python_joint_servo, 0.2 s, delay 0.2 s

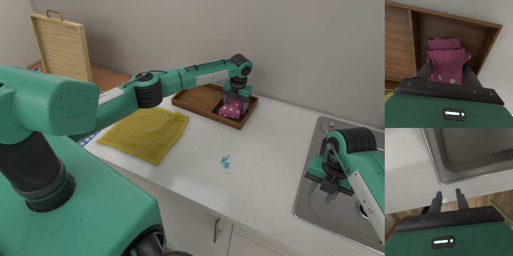R joints 93 71 -85 114 -86 97 -142, 503 -389 122, -1 0 -100, 9 -100 0, 35. L joints 86 -4 -86 26 85 -88 35, 797 31 21, -2 1 -100, 9 -100 -1, 76. Torso joints 628. Base. Camera 14 -345 757, 56 44 -71, 59 -80 -3
right.servo_j([1.630, 1.244, -1.490, 1.986, -1.497, 1.690, -2.481])
right.gripper.move(0.035)
left.servo_j([1.494, -0.073, -1.507, 0.455, 1.477, -1.545, 0.614])
left.gripper.move(0.076)
torso.move(0.628)
base.move(0.000, 0.000, 0.000)

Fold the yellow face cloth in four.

right.servo_j([1.628, 1.245, -1.491, 1.989, -1.499, 1.687, -2.481])
left.servo_j([1.552, -0.026, -1.511, 0.558, 1.516, -1.596, 0.671])
torso.move(0.629)
